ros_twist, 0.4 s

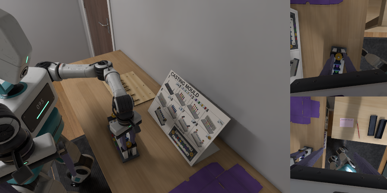R 320 -300 314, 0 0 -100, -82 -57 0, 128. L 497 -27 110, 0 0 -100, -70 -71 0, 37. Base. Camera 599 -490 822, -4 74 -67, 100 6 0

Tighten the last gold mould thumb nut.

right_twist: {linear: {x: 0.000, y: 0.000, z: 0.000}, angular: {x: 0.00, y: 0.00, z: 0.00}}
right_gripper: {position: 0.128}
left_twist: {linear: {x: 0.000, y: 0.000, z: 0.000}, angular: {x: 0.00, y: 0.00, z: 2.14}}
left_gripper: {position: 0.037}
cmd_vel: {linear: {x: 0.000, y: 0.000}, angular: {z: 0.000}}
